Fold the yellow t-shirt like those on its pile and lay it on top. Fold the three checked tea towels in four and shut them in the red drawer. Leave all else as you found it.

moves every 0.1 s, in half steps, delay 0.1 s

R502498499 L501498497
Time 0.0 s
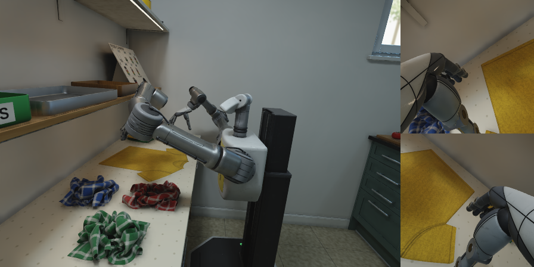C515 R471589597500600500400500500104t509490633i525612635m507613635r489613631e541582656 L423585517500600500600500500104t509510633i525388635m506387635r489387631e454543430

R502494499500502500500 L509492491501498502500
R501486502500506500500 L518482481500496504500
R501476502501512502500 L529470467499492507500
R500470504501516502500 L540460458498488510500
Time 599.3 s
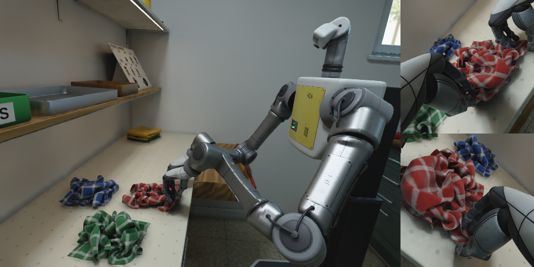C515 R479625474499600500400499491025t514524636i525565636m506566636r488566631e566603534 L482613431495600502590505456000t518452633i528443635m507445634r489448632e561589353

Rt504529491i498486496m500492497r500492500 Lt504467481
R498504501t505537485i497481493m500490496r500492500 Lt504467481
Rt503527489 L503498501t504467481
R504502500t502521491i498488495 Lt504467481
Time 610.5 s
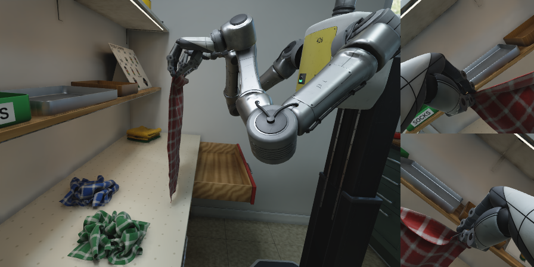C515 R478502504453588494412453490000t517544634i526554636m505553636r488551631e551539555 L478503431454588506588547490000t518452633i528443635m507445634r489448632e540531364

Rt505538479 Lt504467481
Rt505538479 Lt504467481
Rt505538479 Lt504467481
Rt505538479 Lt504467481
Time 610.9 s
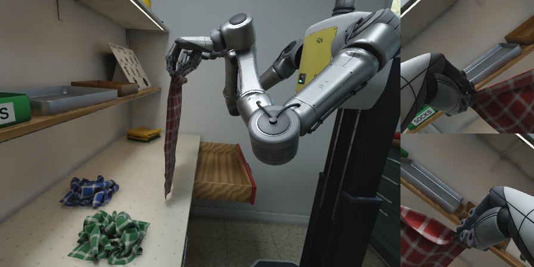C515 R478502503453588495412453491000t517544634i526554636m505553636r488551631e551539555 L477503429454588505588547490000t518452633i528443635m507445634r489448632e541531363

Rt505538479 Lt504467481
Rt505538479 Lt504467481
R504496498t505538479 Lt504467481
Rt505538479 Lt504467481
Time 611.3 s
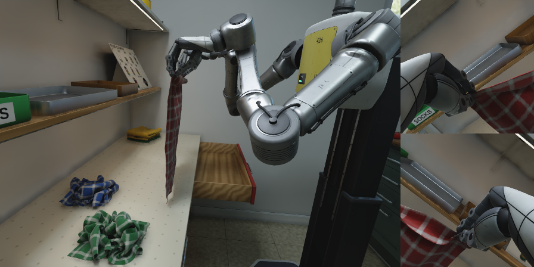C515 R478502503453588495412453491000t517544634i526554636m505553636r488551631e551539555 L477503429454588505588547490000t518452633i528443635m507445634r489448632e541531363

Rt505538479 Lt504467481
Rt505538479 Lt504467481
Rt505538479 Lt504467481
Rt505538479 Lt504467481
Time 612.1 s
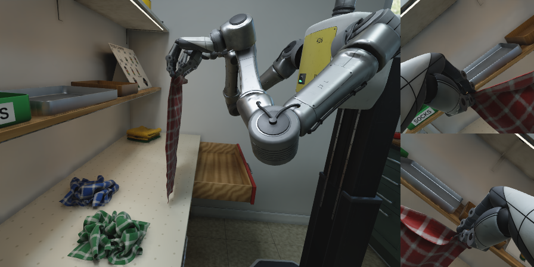C515 R478502504453588495412453491000t517544634i526554636m505553636r488551631e551539556 L478503430454589506588546490000t518452633i528443635m507445634r489448632e541531365

Rt505538479 Lt504467481 B479465497
Rt505538479 Lt504467481 B473458497
Rt505538479 Lt504467481 B469452497
Rt505538479 Lt504467481 B467447496
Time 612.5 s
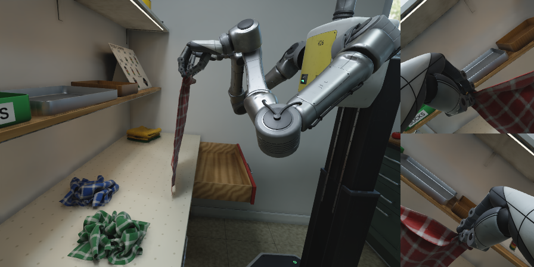C515 R488502520453588495412453492000t517544634i526554636m505553636r488551631e561539571 L487503446454588506588547489000t518452633i528443635m507445634r489448632e549530380

Rt505538479 Lt504467481 B466444496
Rt505538479 Lt504467481 B465444496
Rt505538479 Lt504467481 B465445496
Rt505538479 Lt504467481 B466447496
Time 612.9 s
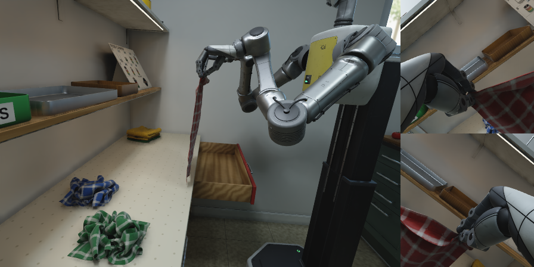C515 R504502545453588496412453493000t517544634i526554636m505553636r488551631e577539595 L502503471454588506588547488000t518452633i528443635m507445634r489448632e564531404

R503498497t505538479 Lt504467481 B469450496
Rt505538479 Lt504467481 B472455496
Rt505538479 Lt504467481 B476462497
Rt505538479 Lt504467481 B482471498
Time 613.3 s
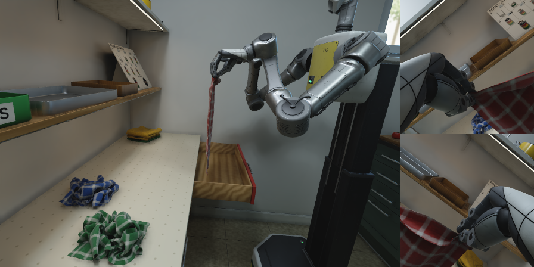C515 R519502569453588496412453494000t517544634i526554636m505553636r488551631e592539618 L516502495454588507588547487000t518452633i528443635m507445634r489448632e577531427

Rt505538479 Lt504467481 B488480498
Rt505538479 Lt504467481 B493489499
Rt505538479 Lt504467481
Rt505538479 Lt504467481
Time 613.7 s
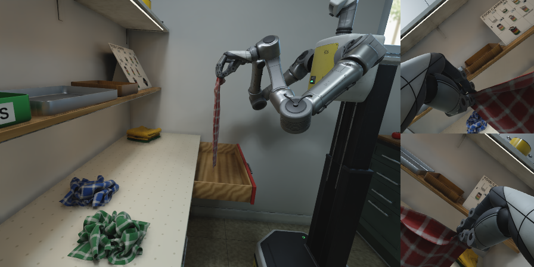C515 R525502579453588496412453494000t517544634i526554636m505553636r488551631e599539627 L522502505454588507587547487000t518452633i528443635m507445634r489448632e583531436

Rt505538479 Lt504467481
Rt505538479 Lt504467481
Rt505538479 Lt504467481
Rt505538479 Lt504467481
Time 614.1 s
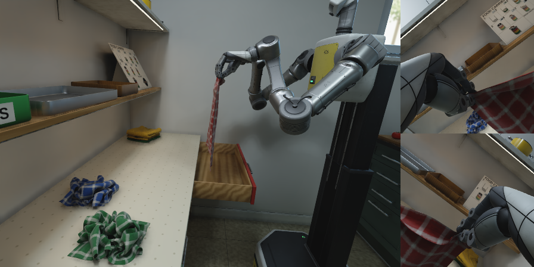C515 R524502578453588496412453494000t517544634i526554636m505553636r488551631e599539627 L521503504454589507588547487000t518452633i528443635m507445634r489448632e582531436

Rt505538479 Lt504467481
Rt505538479 Lt504467481
Rt505538479 Lt504467481
Rt505538479 Lt504467481
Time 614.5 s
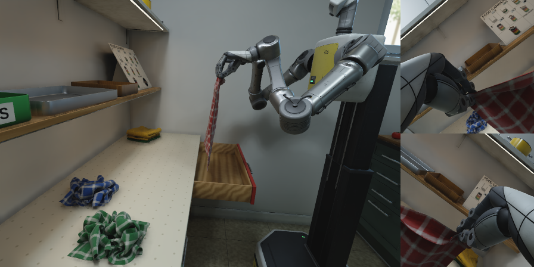C515 R525502579453588496412453494000t517544634i526554636m505553636r488551631e599539627 L522503505454588507587547487000t518452633i528443635m507445634r489448632e582531436

Rt505538479 Lt504467481
Rt505538479 Lt504467481
R504500500t505538479 L504500500t504467481
R502512499t505538479e500514500 L502512499t504467481e500514500
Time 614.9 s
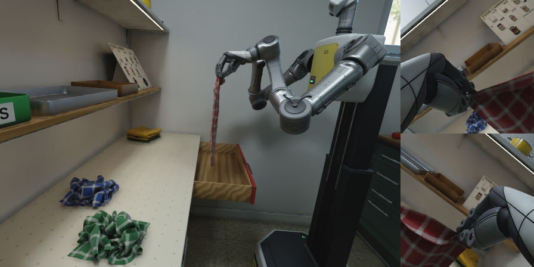C515 R525502579453588496412453494000t517544634i526554636m505553636r488551631e599539627 L522503505454588507587547487000t518452633i528443635m507445634r489448632e582531436

R502530499t505538479e497530499 L502530499t504467481e500532500
R502544499t505538479e500544500 L502544499t504467481e502544499
R502550499t505538479e506548499 L502550499t504467481e505548498
R502546499t505538479e506546499 L502548499t504467481e505546498
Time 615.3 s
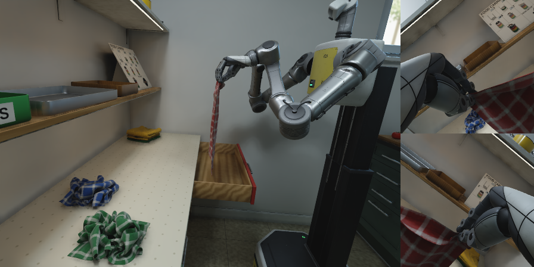C515 R525509579453588496412453494000t517544634i526554636m505553636r488551631e600545627 L522509505454589507588547487000t518452633i528443635m507445634r489448632e583537436

R504542500t505538479e502542499 L504542500t504467481e502542499
R504536500t505538479e497540499 L504534500t504467481e498540501
R504526500t505538479e488532499 L504524498t504467481e491532504
R502508499t505538479 L502508499t504467481
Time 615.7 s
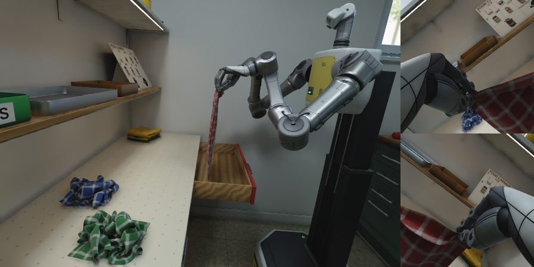C515 R525518579453588496412453494000t517544634i526554636m505553636r488551631e600555627 L522519505454588507587547487000t518452633i528443635m507445634r489448632e583546436

Rt505538479 Lt504467481
Rt505538479 Lt504467481
Rt505538479 Lt504467481
Rt505538479 Lt504467481
